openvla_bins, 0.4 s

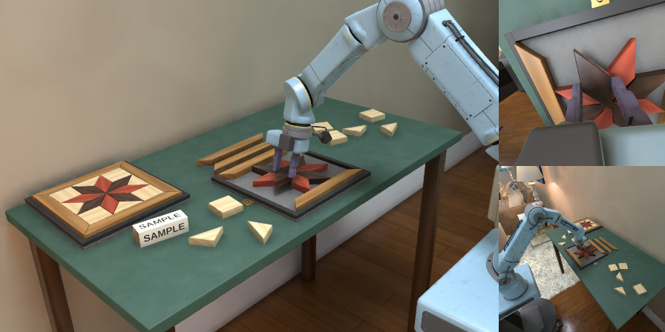R 99 14 1327, -13 95 28, -70 -29 65, 40. Base. Camera 659, -4 -90 -44

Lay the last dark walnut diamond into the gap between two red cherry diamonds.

128 132 131 129 127 126 106 128 128 128
